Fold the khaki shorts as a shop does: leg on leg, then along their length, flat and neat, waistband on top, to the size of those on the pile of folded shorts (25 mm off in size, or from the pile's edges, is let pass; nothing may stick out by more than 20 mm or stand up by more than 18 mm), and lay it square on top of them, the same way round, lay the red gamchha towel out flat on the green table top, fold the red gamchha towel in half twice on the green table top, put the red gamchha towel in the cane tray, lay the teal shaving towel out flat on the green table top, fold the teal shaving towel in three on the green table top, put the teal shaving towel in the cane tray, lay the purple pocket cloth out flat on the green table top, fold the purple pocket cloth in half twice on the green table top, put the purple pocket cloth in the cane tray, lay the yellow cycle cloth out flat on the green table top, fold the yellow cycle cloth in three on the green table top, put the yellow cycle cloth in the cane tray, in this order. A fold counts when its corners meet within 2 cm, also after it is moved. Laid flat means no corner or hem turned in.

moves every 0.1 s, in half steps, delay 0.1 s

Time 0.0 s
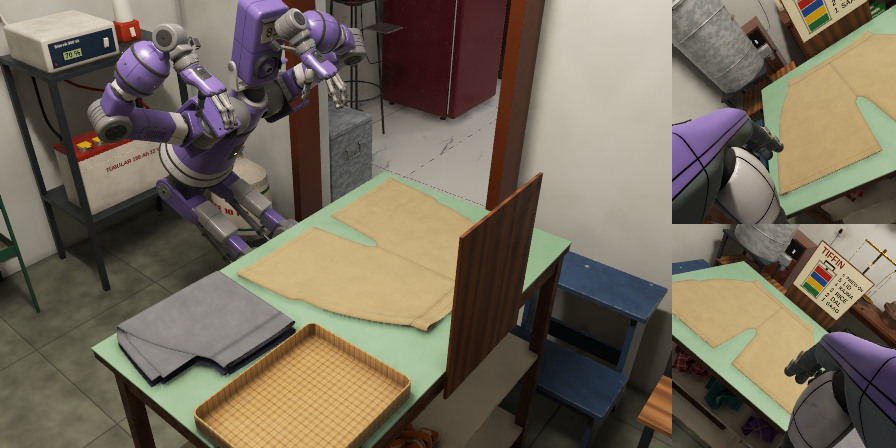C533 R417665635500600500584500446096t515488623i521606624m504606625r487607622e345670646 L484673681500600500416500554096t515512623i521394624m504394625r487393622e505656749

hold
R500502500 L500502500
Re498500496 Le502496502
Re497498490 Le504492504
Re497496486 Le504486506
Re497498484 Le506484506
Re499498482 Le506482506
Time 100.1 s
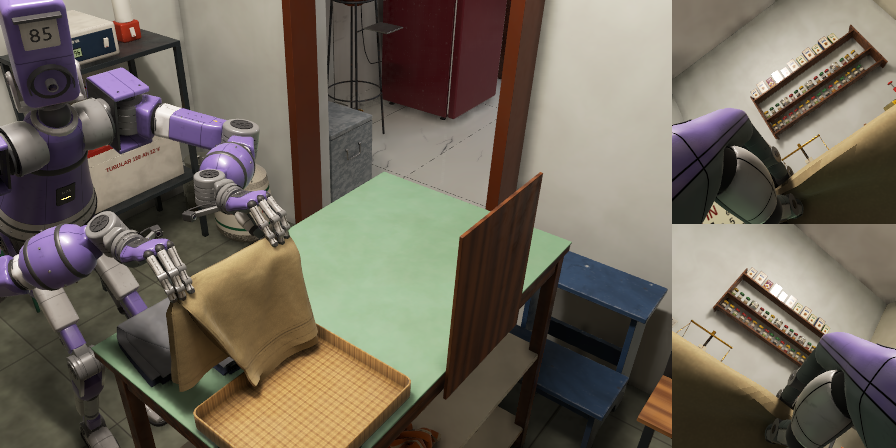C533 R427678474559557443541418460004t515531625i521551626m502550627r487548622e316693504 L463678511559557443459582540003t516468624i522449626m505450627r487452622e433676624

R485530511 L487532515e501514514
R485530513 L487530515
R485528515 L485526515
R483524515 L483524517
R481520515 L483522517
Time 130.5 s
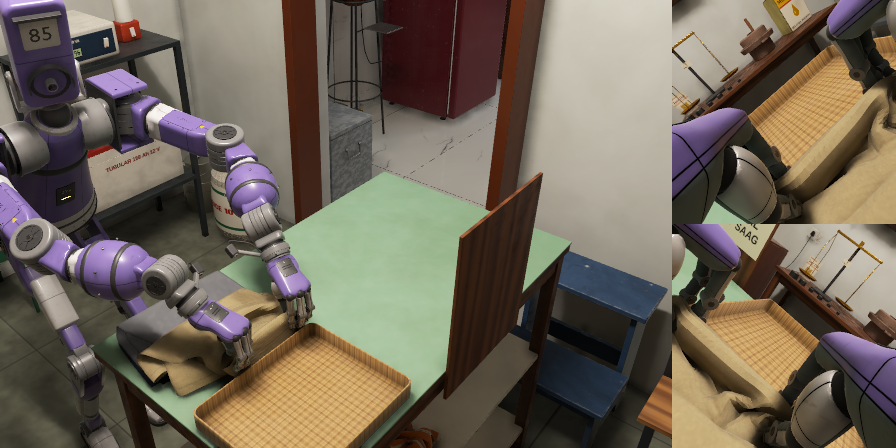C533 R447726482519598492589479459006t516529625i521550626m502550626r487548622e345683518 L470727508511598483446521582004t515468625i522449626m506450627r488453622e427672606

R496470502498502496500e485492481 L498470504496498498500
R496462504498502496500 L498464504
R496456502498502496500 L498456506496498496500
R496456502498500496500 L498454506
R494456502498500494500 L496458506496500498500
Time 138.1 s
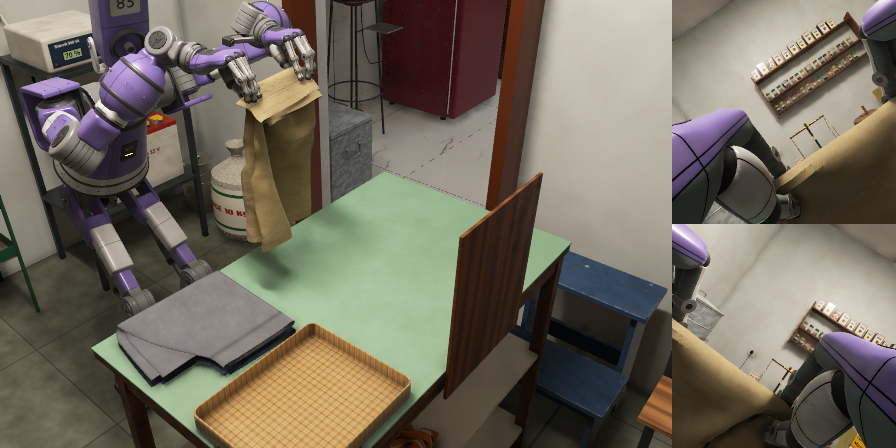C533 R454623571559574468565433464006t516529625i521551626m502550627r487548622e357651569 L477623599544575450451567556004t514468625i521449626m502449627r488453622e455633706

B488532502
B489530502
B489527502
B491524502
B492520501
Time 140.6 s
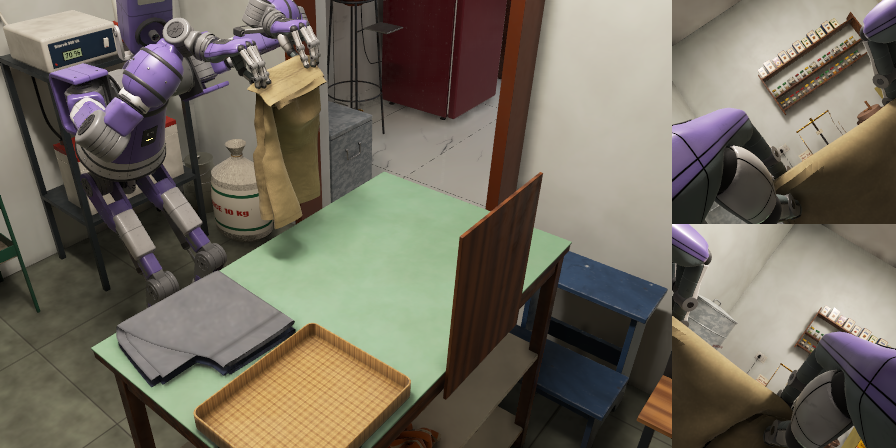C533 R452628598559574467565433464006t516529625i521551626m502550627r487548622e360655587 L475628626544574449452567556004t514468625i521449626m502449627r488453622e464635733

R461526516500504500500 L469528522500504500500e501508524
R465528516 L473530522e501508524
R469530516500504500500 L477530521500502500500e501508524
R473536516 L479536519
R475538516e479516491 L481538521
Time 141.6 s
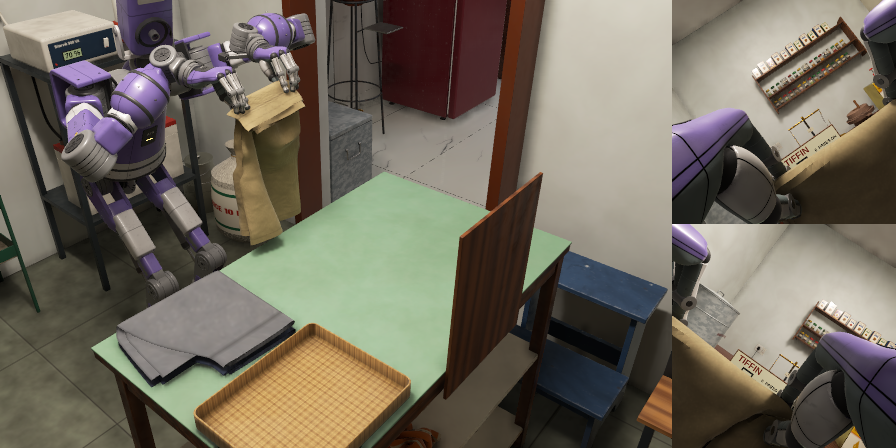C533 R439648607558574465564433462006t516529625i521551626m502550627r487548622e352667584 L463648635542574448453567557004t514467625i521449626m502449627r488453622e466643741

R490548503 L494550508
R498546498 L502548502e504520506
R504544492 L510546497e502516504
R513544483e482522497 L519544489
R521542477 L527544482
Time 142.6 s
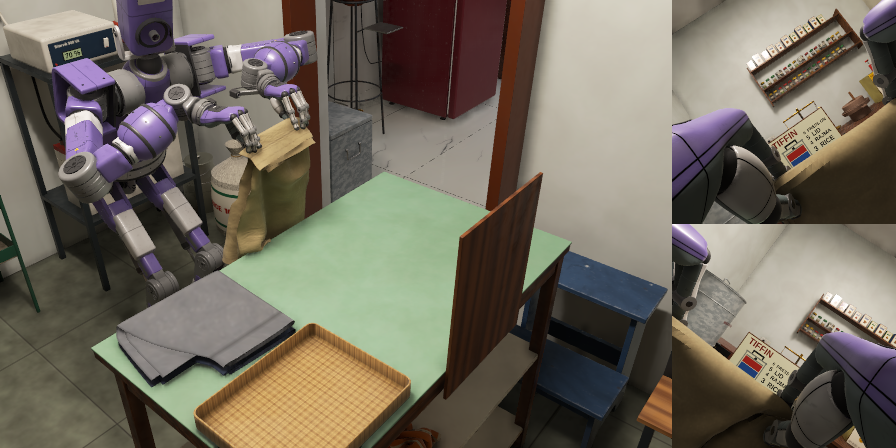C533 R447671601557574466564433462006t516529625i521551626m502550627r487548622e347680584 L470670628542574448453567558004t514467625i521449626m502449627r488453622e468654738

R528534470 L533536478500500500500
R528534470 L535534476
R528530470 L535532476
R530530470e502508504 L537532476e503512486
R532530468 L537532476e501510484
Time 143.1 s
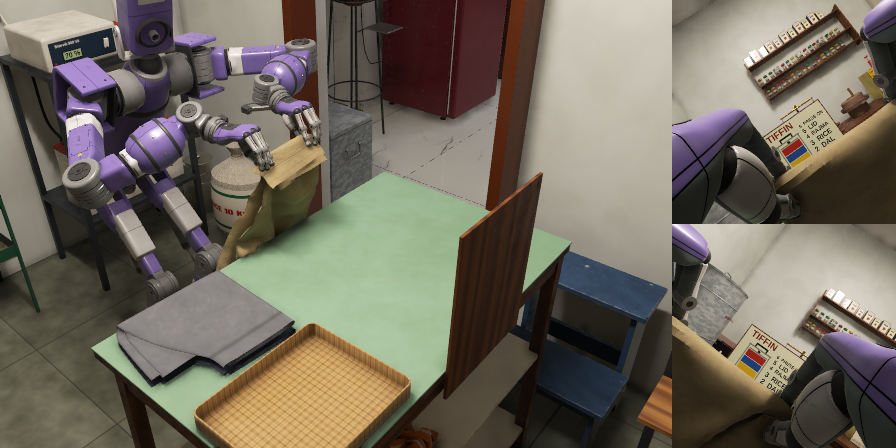C533 R454679594557574466564433462006t516529625i521551626m502550627r487548622e348684585 L478679621542574448453567558004t514467625i521449626m502449627r488453622e469659734

R532528466 L538530474
R530528466 L536528474
R532526468 L536528474
R532526468502500500500 L538528474502500500500
R532524468502500502500 L538526474
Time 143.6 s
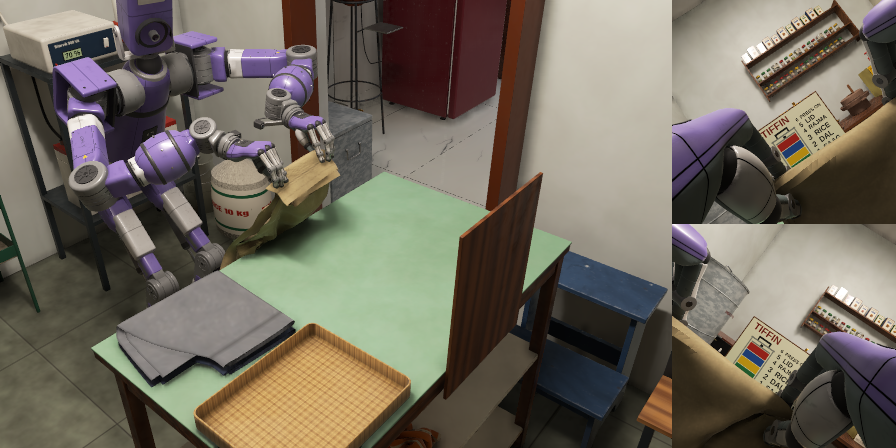C533 R463686587557575466564433462006t516529625i521551626m502550627r487548622e351687587 L487686614542575448453566558004t514467625i521449626m502449627r488453622e469663728

R532524466 L538524474502500502500e499506476
R534524466 L538524474e498504474
R534522466500502502500 L540524472
R534520466e522494507 L540522472502498502500
R534516466 L540520474
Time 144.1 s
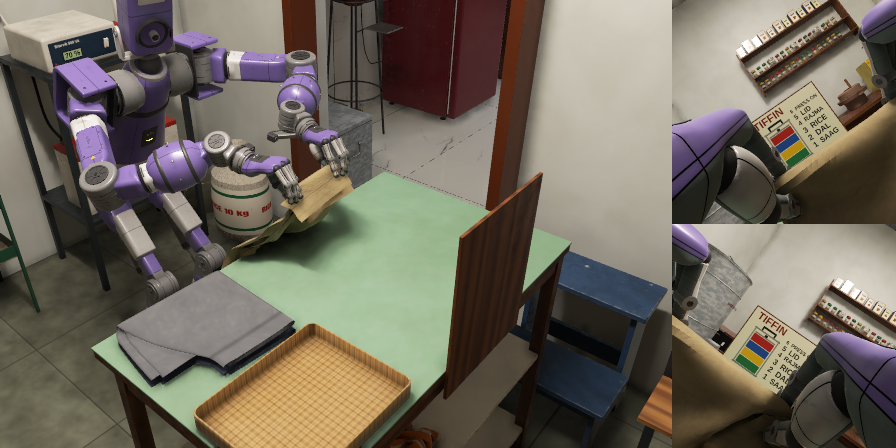C533 R472693579556576467565435461006t516529625i521551626m502550627r487548622e356687589 L496692606541576450452565559004t514467625i521449626m502449627r488453622e468665721

R528514470500500500500 L533516478
R521512477 L525514484
R509504487500500500500 L516506493
R502500494 L508502500
hold
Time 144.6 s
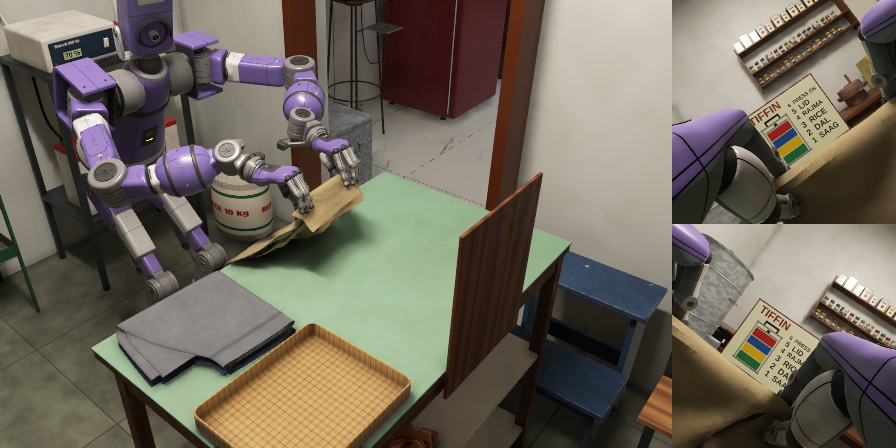C533 R476695575555577467566436461006t516529625i521551626m502550627r487548622e359687591 L500695602540577450452564559004t514467625i521449626m502449628r488453622e467666716

hold
hold
hold
hold
hold
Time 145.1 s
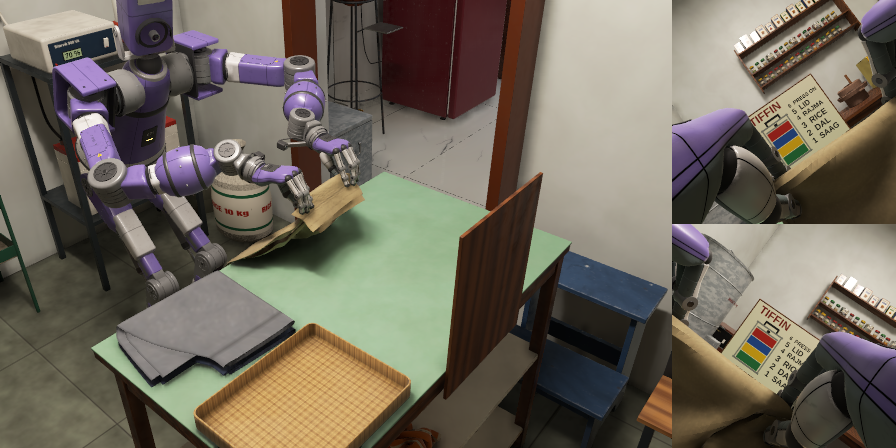C533 R476695575555577467566436461006t516529625i521551626m502550627r487548622e359687591 L500695602541576450452564559004t514467625i521449626m502449628r488453622e467666716

hold
hold
hold
hold
B504500500
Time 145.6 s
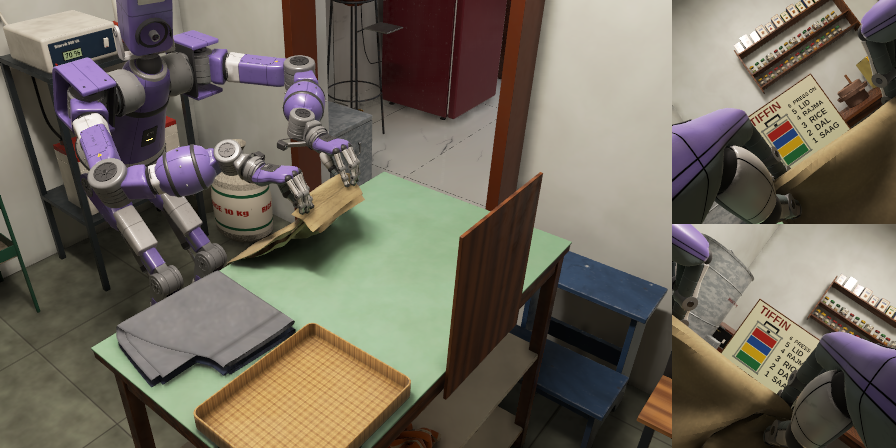C533 R476695575555577467566436461006t516529625i521551626m502550627r487548622e359687591 L500695602541576450452564559004t514467625i521449626m502449628r488453622e467666716

B514500500
B527500500
B541500500
B553500501
B560500501
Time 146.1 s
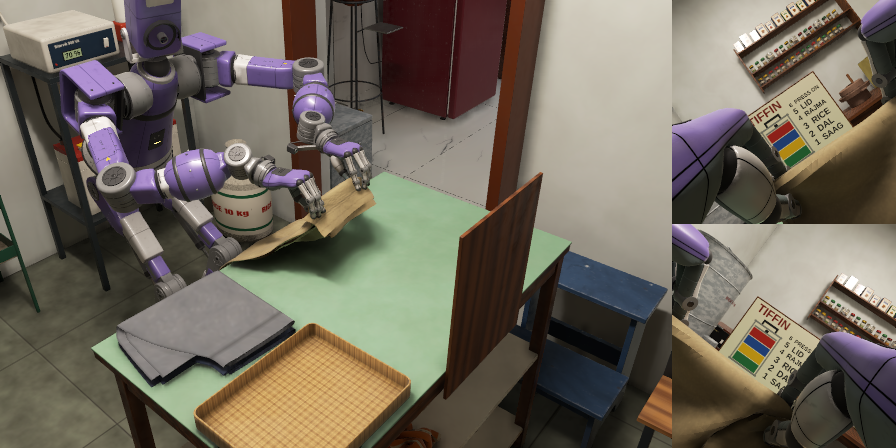C533 R488695565555576467566436461006t516529625i521551626m502550627r487548622e371687580 L512695592541576450452565559004t514467625i521449626m502449628r488453622e479666706

B564500501
B565500500
B563500500
B558500500
R498498496 B549500501
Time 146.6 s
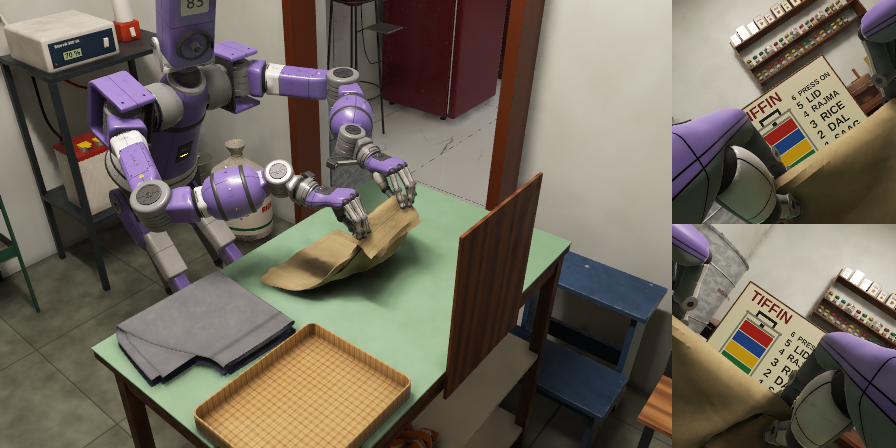C533 R514696543555577467566436461006t516529625i521551626m502550627r487548622e396687559 L537695571541577450452564559004t514467625i521449626m502449628r488453622e504666685

B536500500
B523500500
B510500500
hold
hold
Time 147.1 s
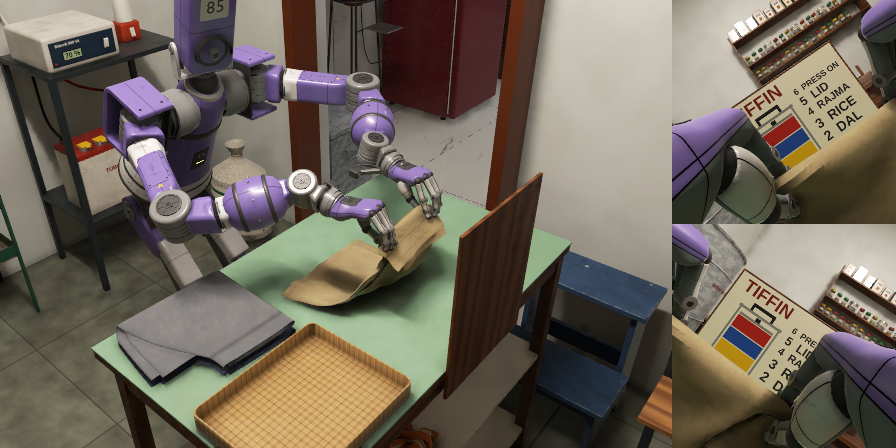C533 R522695536555577467566436461006t516529625i521551626m502550627r487548622e405687552 L546695564541577450452564559004t514467625i521449626m502449628r488453622e512666678

hold
hold
hold
hold
hold
R504504496500500500500 L504506496500500500500
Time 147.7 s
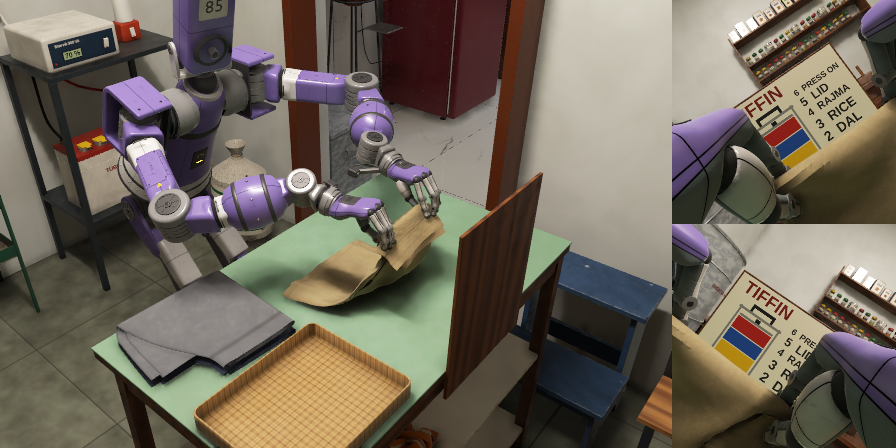C533 R522695537556576467566436461006t516529625i521551626m502550627r487548622e405687552 L545695564541576450452565559004t514467625i521449626m502449628r488453622e512666678

R509512489 L510512491
R513520483500500502500 L517520487502500502500
R517522481502500502500 L523524485
R519524479 L523528483
R519528477502502502500 L523530485502500500500
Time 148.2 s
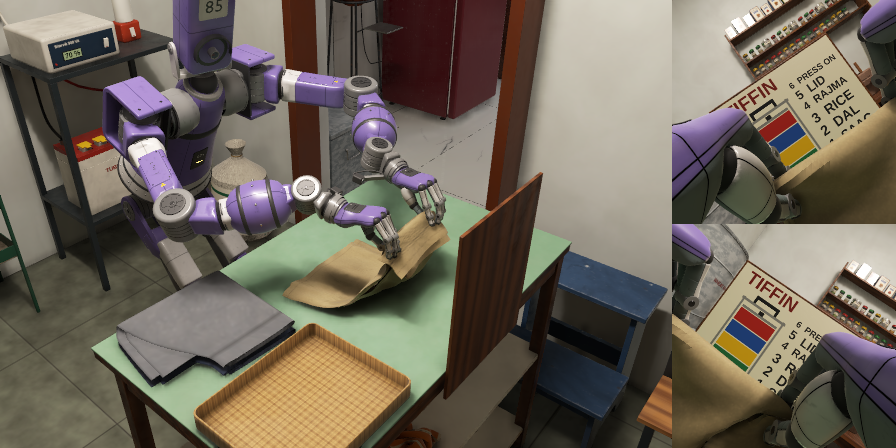C533 R525700533555578468567437461006t516529625i521551626m502550627r487548622e408688554 L549700560540577451451564560004t514467625i521449626m502449628r488453622e511669674

R517530479 L523532485502500502500
R517528479 L523532485
R515530481500502502500 L521532487502500502500
R515532481 L521534489
R517534481502500502500 L523534489502498502500
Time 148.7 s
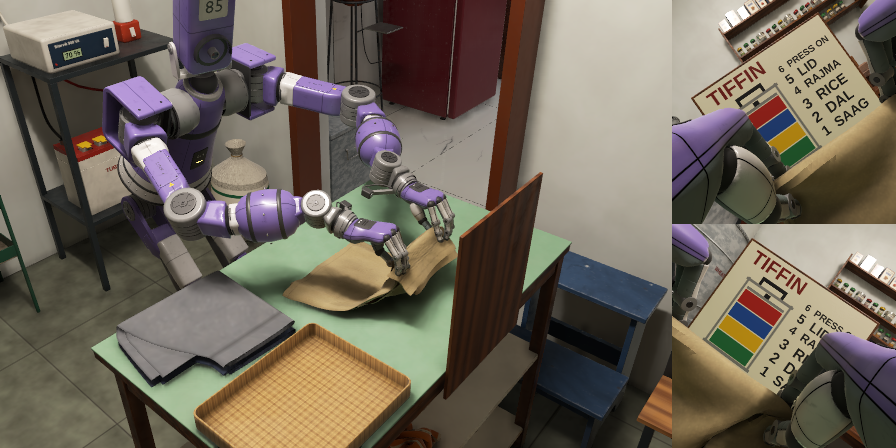C533 R530708529553579468568438460006t516529625i521551626m502550627r487548622e413689557 L554708556539579452451562562004t514467625i521449626m502449628r488453622e509673667

R517534479502500504500 L523536487502498502500e488508469
R515532481502500504500 L521536487504500504500e486506469
R515534483502502504500 L519534489504500504500e486510469
R511536485502502504500 L518536493504498504500e484514475
R507538490502500504500 L514540495504498502500e485514479
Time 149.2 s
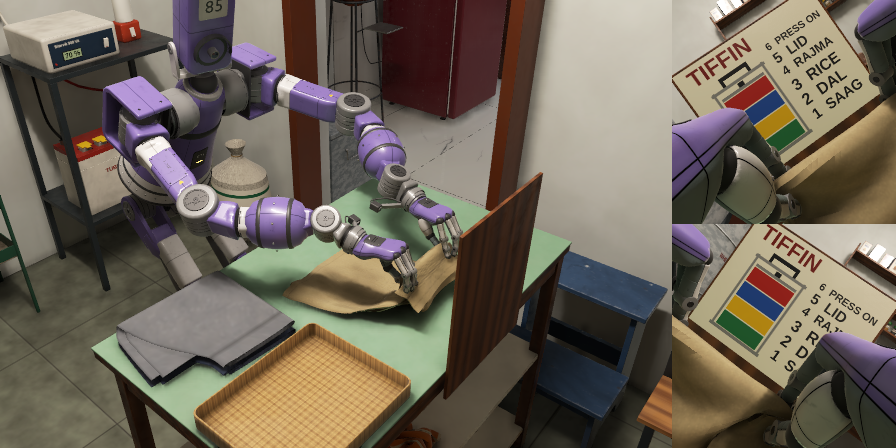C533 R534717525550581470570442458006t516529625i521551626m502550627r487548622e419689562 L558717552536581454449558563004t514467625i521449626m502449628r488453622e505676659

R504538492504500506500 L508540500506500504500
R500538494504502508500 L506540502506500506500
R500538496504502508500 L504538504508500506500
R498540498504500508500 L502540504508498506500
R496534498504500508500 L502534504506498506500
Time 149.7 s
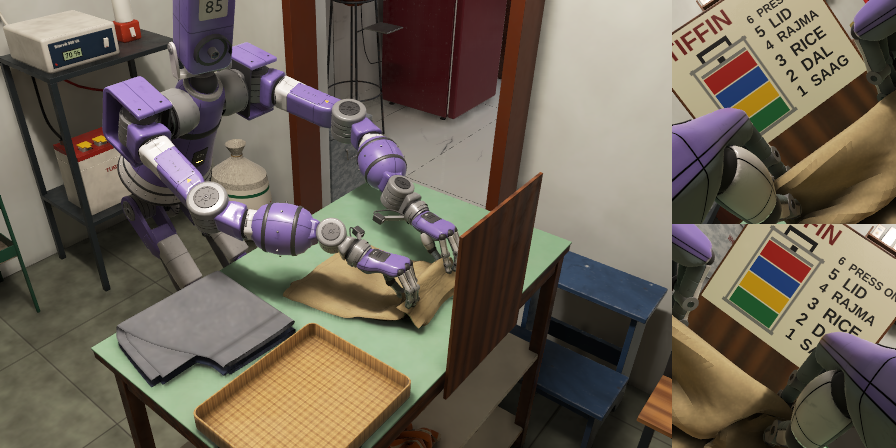C533 R535727525545585473573447456006t516529625i521551626m502550627r487548622e423690565 L558727552533585459447553566004t514467625i521449626m502449628r488453622e502678654

R496526498 L502528504
R498514498 L504514506502500502500
R498508498500500502500
hold
R498502496
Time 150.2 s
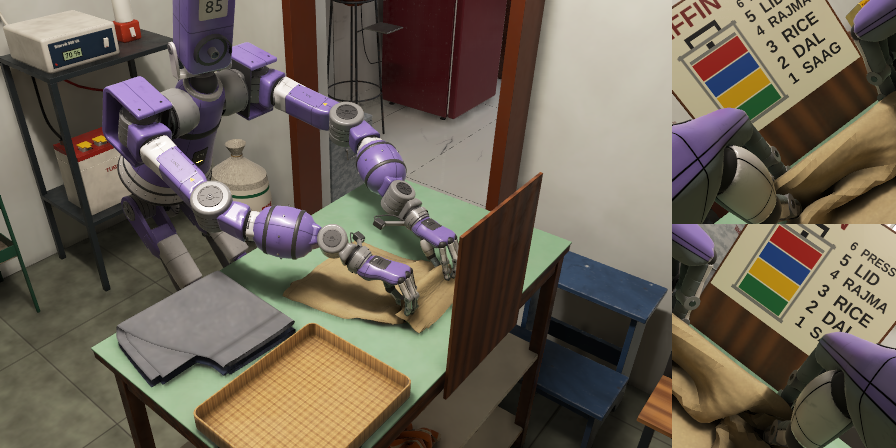C533 R534730525544586474574449456006t516529625i521551626m502550627r487548622e423690566 L558730552531586460446550567004t514467625i521449626m502449628r488453622e501679653

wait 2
R498498496t503538484i498479490m503489493r500501500 L504498504t505465485i497521490m503512493r500498500
R498494496t501521493i500495497m502501497r500509501 L504496504t502482493i499503498m502499496r500492500
Rt499499499i500516501m502517499r499521501 L504496504t501505499i500485501m500489497r499482501
Rt499489500i500522500m502523501r500523500 Lt499515500i499478499m498481499r499472501
Rt499486500i499521499m502516499r501513499 L502500502502500500500t499518500i499480498m499484498r500480500
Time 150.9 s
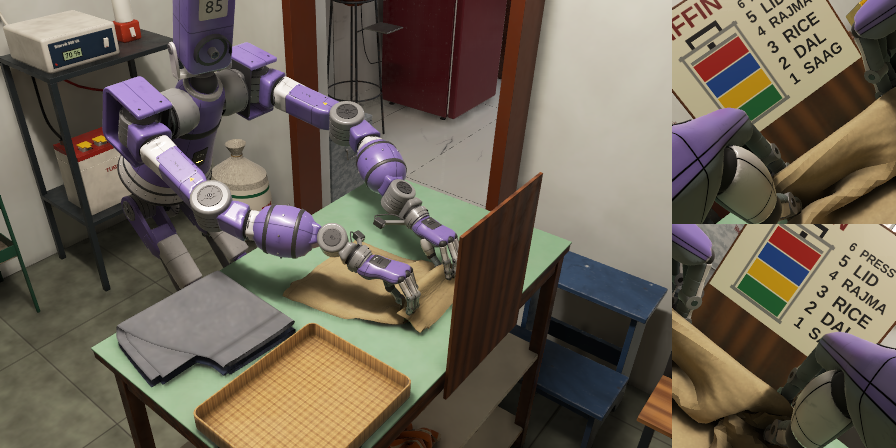C533 R534729524543586474574450456014t516531624i521560627m503560626r487562623e423690566 L558729552531586460446550567011t516467624i522440627m505442625r487441623e501678653

Rt499487500i499515498m502513499r501509499 Lt499514500i499486498m499485499
Rt500496500i500505499m501504499 Lt500504500i500496500m499493500
Ri500499500 Lm500497500r500499499
Rt500502500
R500500504 L498500498t500499500i500501500m500501500
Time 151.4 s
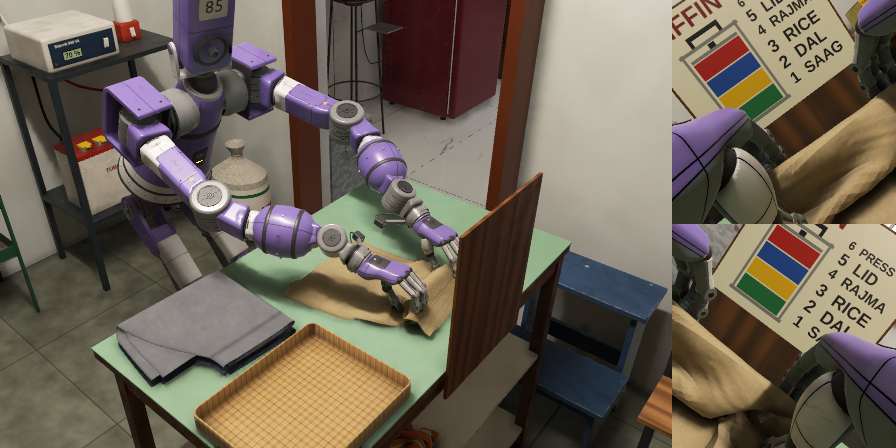C533 R534729524543586474574450456042t515518625i521575625m504575625r488575622e423689566 L559729553531587461446550567042t515481624i521425626m504425625r487425622e501678653

hold
R500500502 L498500500
hold
hold
hold
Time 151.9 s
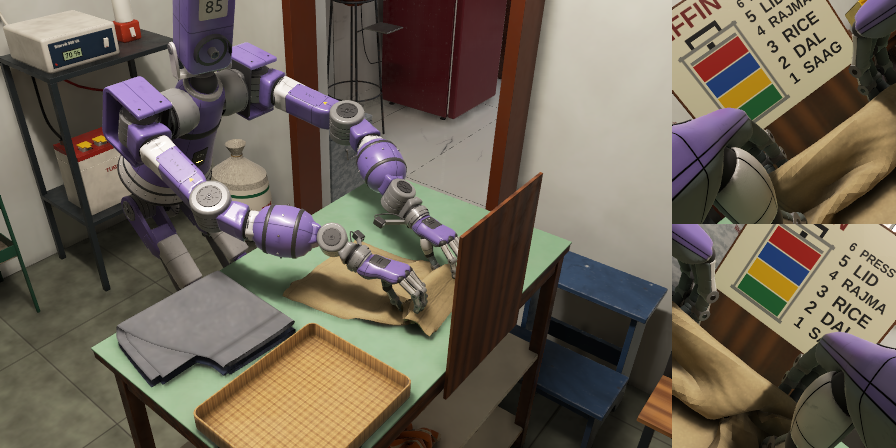C533 R534729525543586474574450456040t515519625i521574625m504575625r488575622e423690566 L558729553531587461446550567040t515481624i521426625m504426625r487425621e501678653

R496486502502500502500 L496486502
R492470506502500504500e487480479 L492470506502500502500
R485452513502500506500 L487452513504500504500
R477446517504500508500 L479444517506500506500
R471444518506500508500 L475444524508500508500
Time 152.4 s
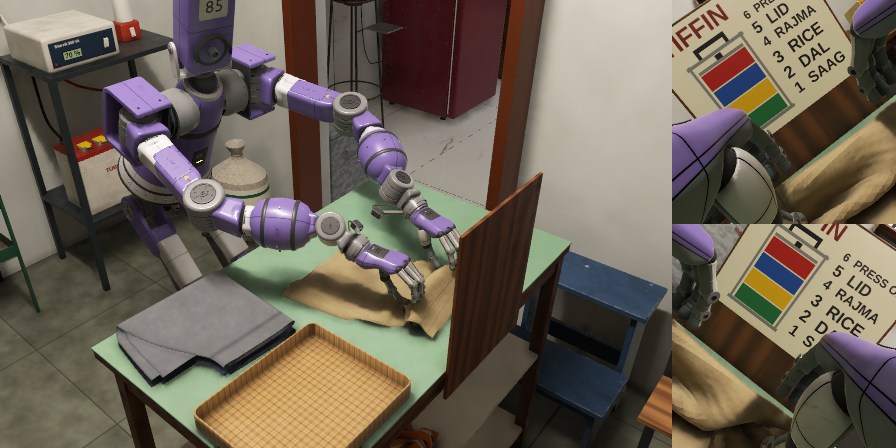C533 R531721527540588476576453455040t515519625i521574625m504575625r488575622e419685560 L555721555529588463444547569040t515481624i521426625m504426625r487425621e505670658

R467448518507500510500 L474448528510500507500e518438531
R457450515507500512500 L474450536510500507500e516436537
R449456511505500512500 L474454542508500508500e514442541
R442458507507500512500 L475458548509500510500
R438462510507500512500 L471462550511500509500
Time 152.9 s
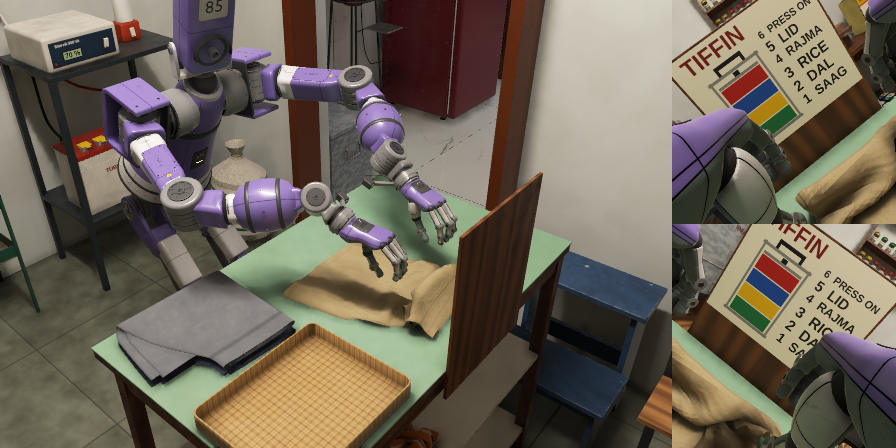C533 R519709531532593481580463452040t515519625i521574625m504575625r488575622e409680552 L549709565524593470441538572040t515481624i521426625m504426625r487425621e510656669

R439472512507500512500 L469472548511500509500
R441480514507500510500e457482477 L467480544511500509500
R441488516509502512500e461484480 L464486542511498509500
R441490520509504512500e463484482 L460490542511496509500
R441492524509506512500 L458494543511496509500
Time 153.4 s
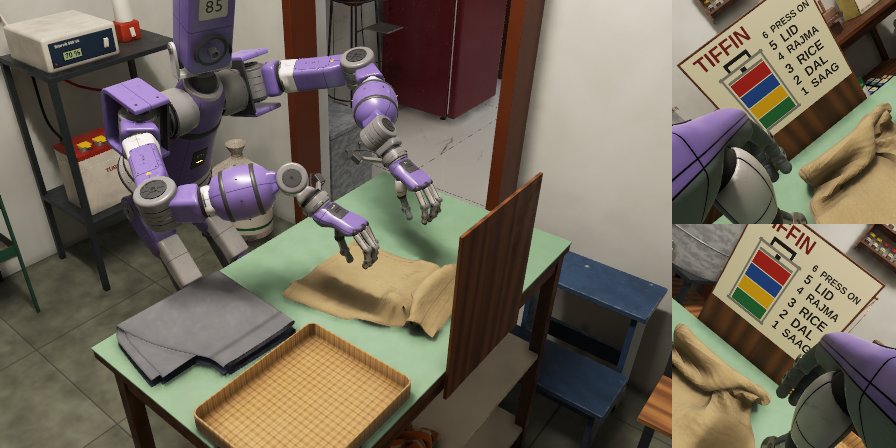C533 R503704535523596486582473449040t515519625i521574625m504575625r488575622e398676546 L539704577517596479438527574040t515481624i521426625m504426625r487425621e511648679

R439492524507506512500 L457494545511496509500
R439494524507506512500 L457494545511494509500e498474528
R439494526509504512500 L455494545511494509500
R440496528509504513500 L452494543511496509500
R440500530507504514500 L453498545511496509500
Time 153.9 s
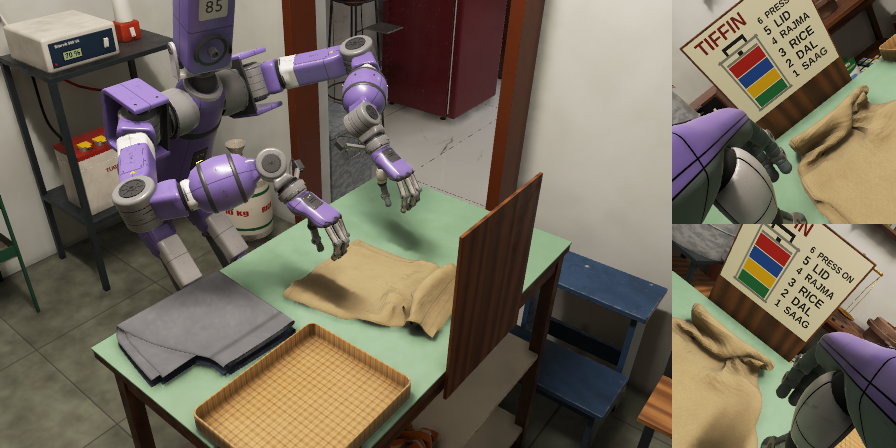C533 R487702542512599492581485444040t515519625i521574625m504575625r488575622e388674543 L528702589510599489433515573040t515481624i521426625m504426625r487425621e511643687

R449498525505504510500 L460498536508496508500
R461500518504504508500 L470500528506496506500
R481500509 L483500513
R494500504502500502500
hold
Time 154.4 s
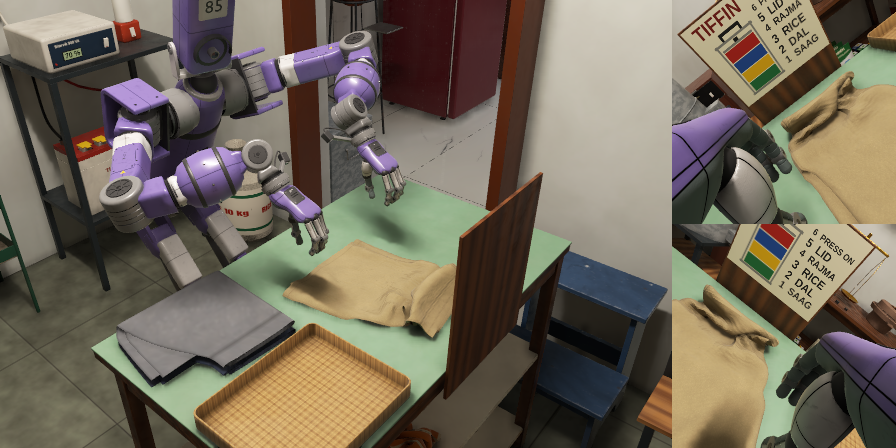C533 R478702547507600494581491442040t515519625i521574625m504575625r488575622e384673542 L521702595506600493431509571040t515481624i521426625m504426625r487425621e511642691

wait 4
R500502498
hold
hold
hold
R506504504500494500500t500495500i500505500m500505500r500505500 L500500502502504500500t500506500i500494500m500494500r500494500
R514508505500486502500t500489500i500511500m500511500r500511500 L502500506502508498500t500512500i500489500m500489500r500489500
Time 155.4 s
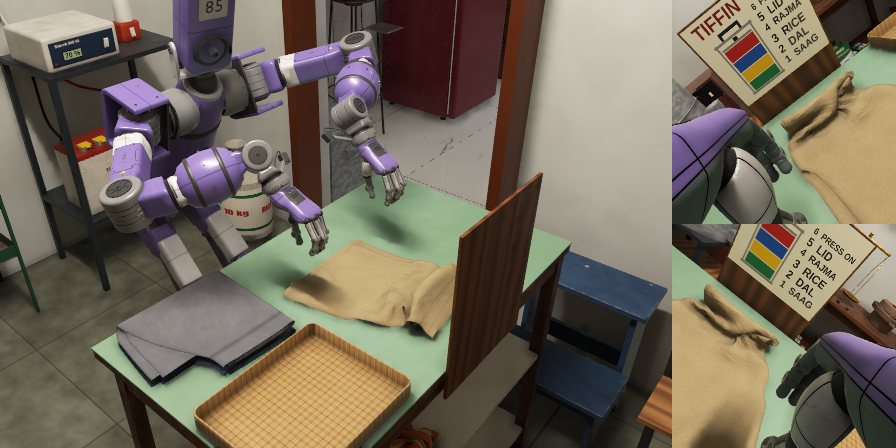C533 R478702546507600495581491442040t515519625i521574625m504575625r488575622e384673543 L521702595506600493431509572040t515481624i521425625m504425625r487425621e511642690

R523514509500478502500t500484500i500516500m500515500r500515500 L505498510502514496500t500516500i500484500m500484500r500484500
R527518510500472502500t500482500i500518500m500517500r500517500e510500501 L505500514504518496500t500518500i500483500m500482500r500484500e499494520
R527520512500470502500t501483500i500518500m500518500r500515499 L503500514504518498500t501516500i500482500m500482500r500482500
R527520512500468502500t500485499i500511500m500515500r500514500 L503500514504518498500t500514499i500489500m500486500r500489500
R527522512502468504500i500506500 L505500514504520496500t500509499i500494499r500492500
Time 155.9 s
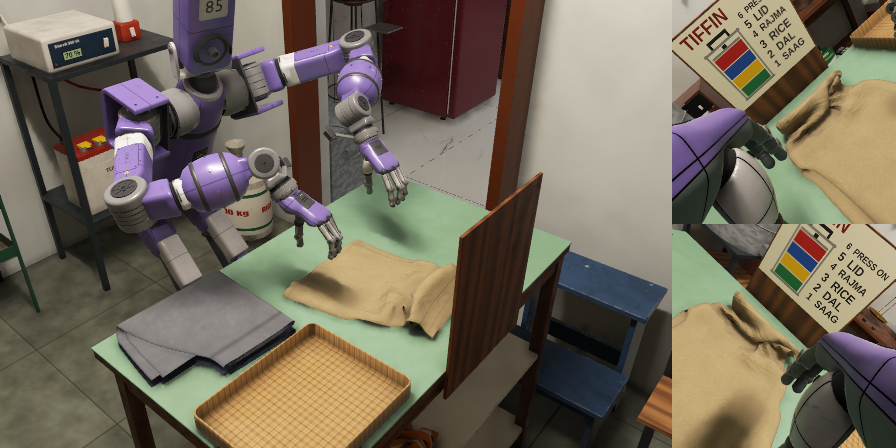C533 R484706549506600496592493461088t515496625i521600626m504598626r487597622e387674543 L522702598508600495441509581089t515504624i521400626m503401625r487401622e511642695

R527522510502468504500t500496499i500503499r500506500 L505500516504520496500i500498499r500496500
R525522511500468502500 L505500516504520496500
R525522513500468502500 L503500516504518496500
R523522511500468502500 L505500516504518496500
R523522511500468504500 L503500516504518498500
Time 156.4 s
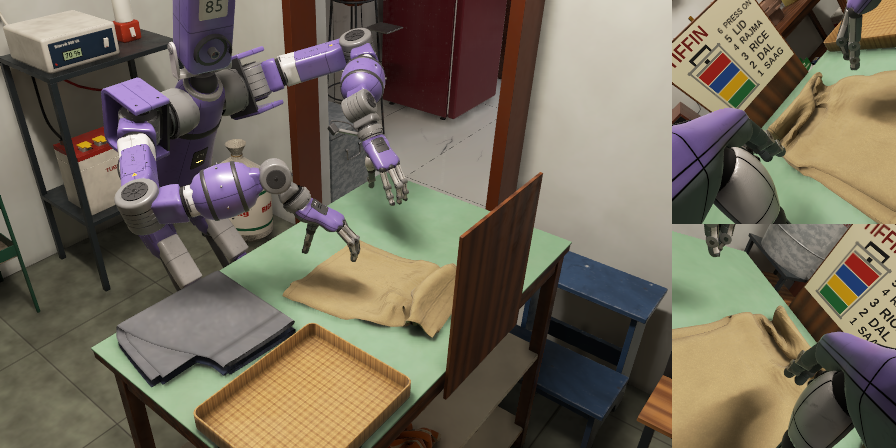C533 R491712552503600498599496489096t515490624i521604625m504604626r487605622e393677545 L523702602511599497456508590096t515511623i521400626m503396625r487395622e511643701

R523524509500468504500 L505500516504520498500
R521524511502468504500 L505500516504520496500
R519524509502470502500 L505500516504518496500
R519522509500470502500 L503500516504518496500
R519524509500468502500 L503500516502522496500e497502518
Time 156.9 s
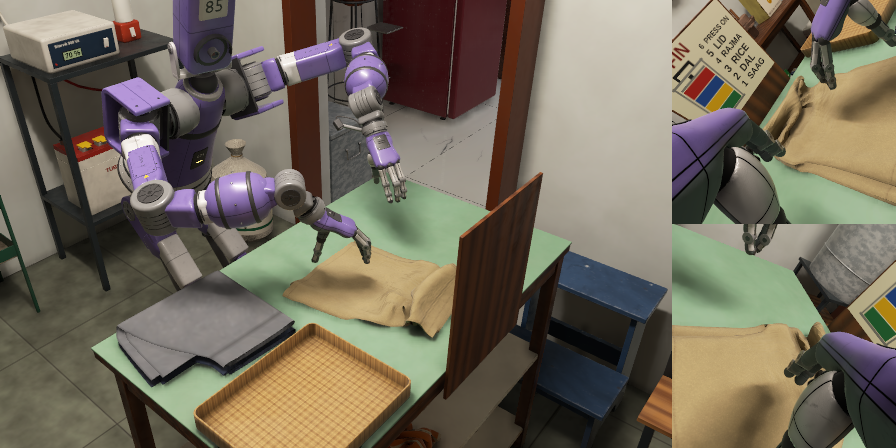C533 R496718554501600500598499517096t515490624i521604625m504604626r487605622e400679548 L524702606514599498473506596096t515511623i521400626m503396625r487395622e510644705

R517524509500468500500 L505502518502524494500e495498520
R517526509500468500500 L505504518502526492500e497506520
R517526509500468500500 L503506518502528492500e497510522
R517524509500468500500 L503508518502528494500
R513528509498468500500 L505510520502526494500
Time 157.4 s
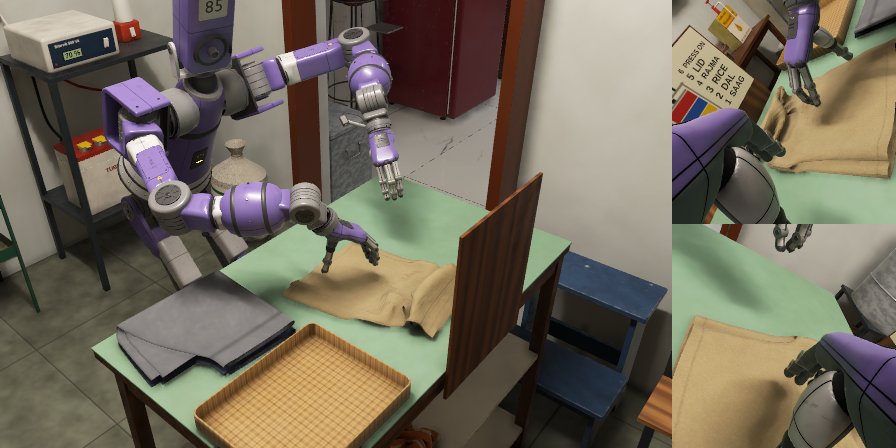C533 R501725557500600501589500545096t515490624i521604625m504604626r487605622e409682553 L525703611519598495496506600096t515511623i521400626m503396625r487395622e509645711

R512526507498468498500 L505510518502526492500
R512528505500470500500 L503512518502526492500
R510522505500474500500 L501510516502522494500
R506516504500482500500 L501508512502516496500
R502508502500490500500 L502504506500510498500
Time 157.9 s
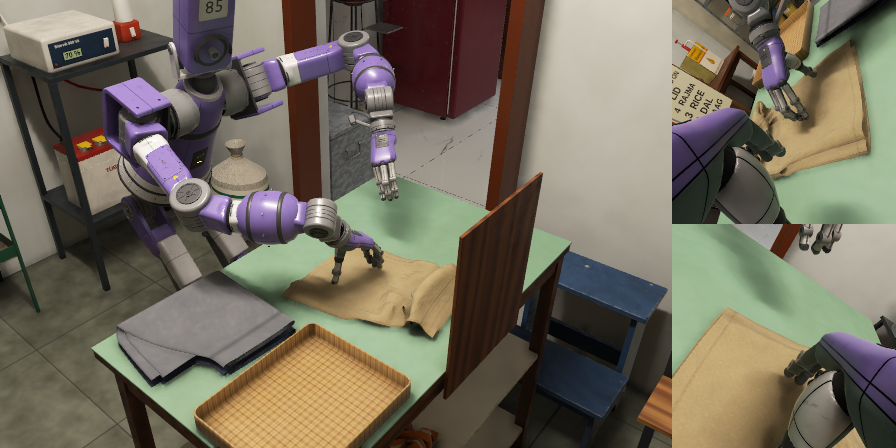C533 R504731559500600500575500566096t515490624i521604625m504604626r487605622e417683558 L526706615524597492517504598096t515511623i521400626m503396625r487395622e509649715

hold
L500500500500500500500
hold
hold
R500502500
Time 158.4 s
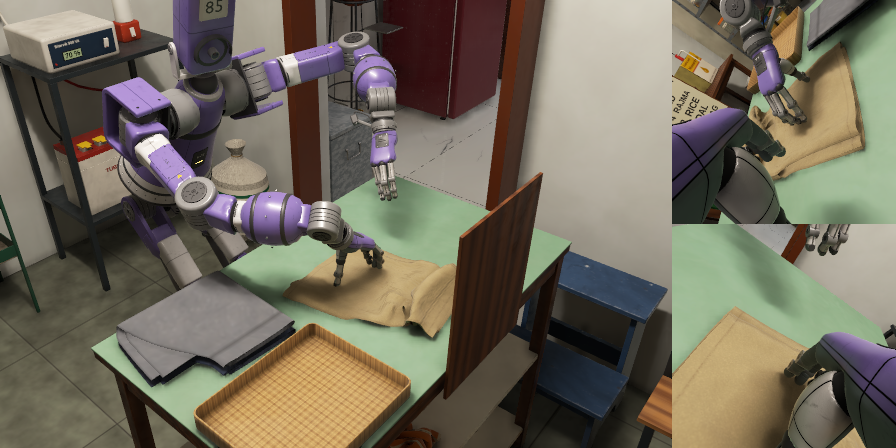C533 R504732559500600500573500568096t515490624i521604625m504604626r487605622e418683559 L526706616525597491520504598096t515511623i521400626m503396625r487395622e509649715

R500506500
R500512500
R500516500
R500516500
R500514500
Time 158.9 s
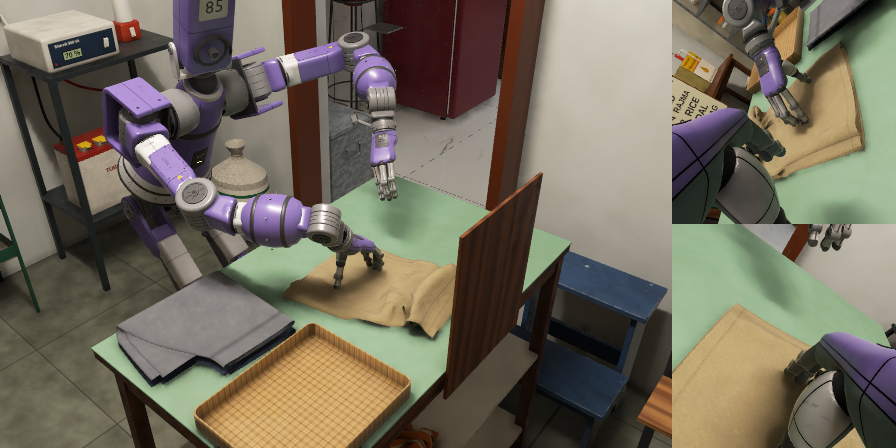C533 R504734559500600500573500568096t515490624i521604625m504604626r487605622e418685560 L526706616525597491520504598096t515511623i521400626m503396625r487395622e509649715

R500512500
R500510500
hold
hold
R494504506e490498493
